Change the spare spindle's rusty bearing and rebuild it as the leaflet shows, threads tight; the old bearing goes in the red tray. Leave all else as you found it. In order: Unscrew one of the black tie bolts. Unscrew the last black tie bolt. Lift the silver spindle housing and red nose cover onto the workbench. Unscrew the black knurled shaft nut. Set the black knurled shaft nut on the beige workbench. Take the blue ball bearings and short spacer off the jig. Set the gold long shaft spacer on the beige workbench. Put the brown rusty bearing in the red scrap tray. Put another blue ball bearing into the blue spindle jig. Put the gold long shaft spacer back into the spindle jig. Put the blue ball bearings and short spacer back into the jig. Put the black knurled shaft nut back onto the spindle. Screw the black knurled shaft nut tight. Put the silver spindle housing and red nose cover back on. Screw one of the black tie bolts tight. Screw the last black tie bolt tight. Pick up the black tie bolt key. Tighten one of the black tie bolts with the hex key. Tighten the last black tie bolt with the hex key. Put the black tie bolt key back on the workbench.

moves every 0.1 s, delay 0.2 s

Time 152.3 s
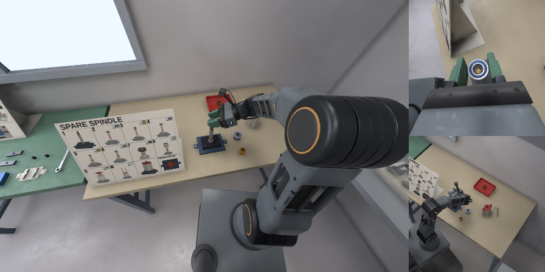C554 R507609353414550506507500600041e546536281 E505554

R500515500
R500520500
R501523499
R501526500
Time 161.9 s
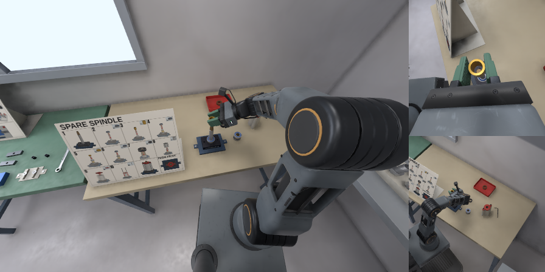C554 R507608353414550506507499600029e546536280 E505554

R501508501
R501515501
R500519500
R500521499
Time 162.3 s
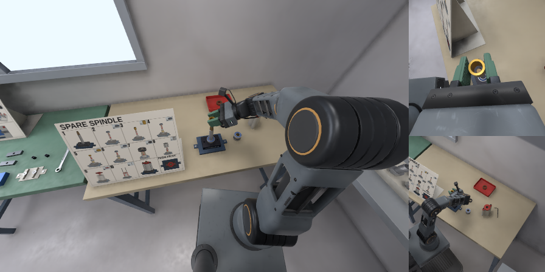C554 R507610353414550506507500600029e547536281 E505554

R500524500
R500526500
R500529500
R500531501
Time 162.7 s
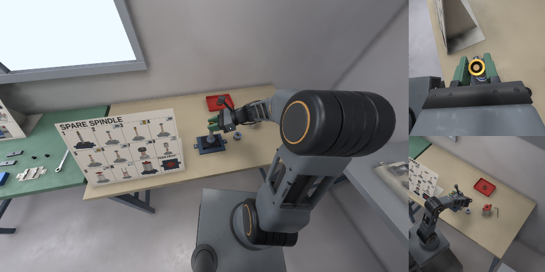C554 R507619353413550505507501600029e547538287 E505554

R500530500
R500528500
R501521500
R500514501
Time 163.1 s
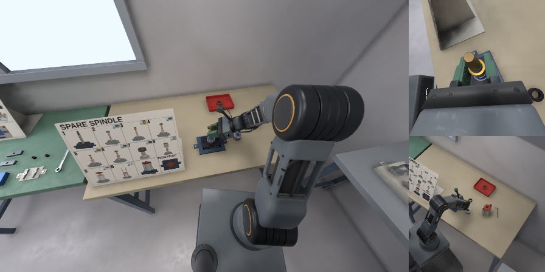C554 R507631353414550506507500600029e547542296 E505554

R500506500
hold
hold
R500501500500500500515
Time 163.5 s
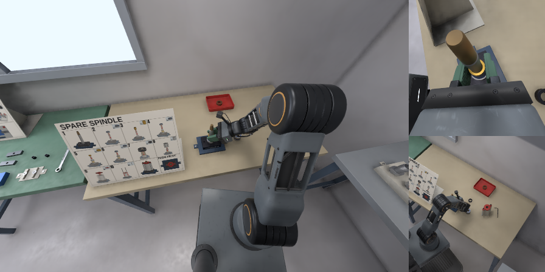C554 R507638353414550506507500600029e547544301 E505554

hold
hold
hold
hold
hold
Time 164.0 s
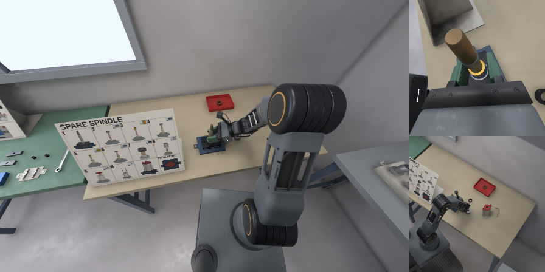C554 R507638353414550506507500600037e548544301 E505554

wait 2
R501487501
R501473501
R500464500
R500461500
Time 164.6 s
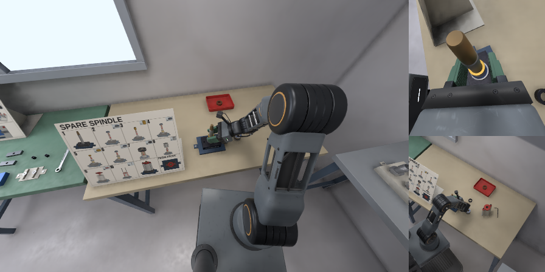C554 R507636353414550506507500600044e547544299 E505554

R503462501500501500500
R507466502500503500503
R515472505500507500500
R523480508500510500506
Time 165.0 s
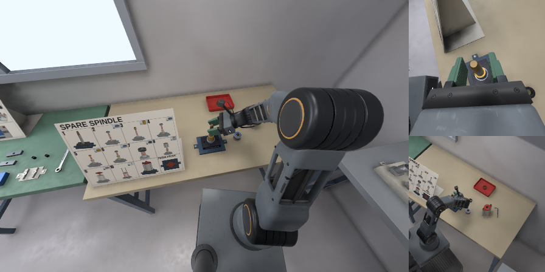C554 R508620353414550507508500600044e547538288 E505554

R531491510500514500500
R537502512500516500503
R539513512500515500500
R539521512500514500500
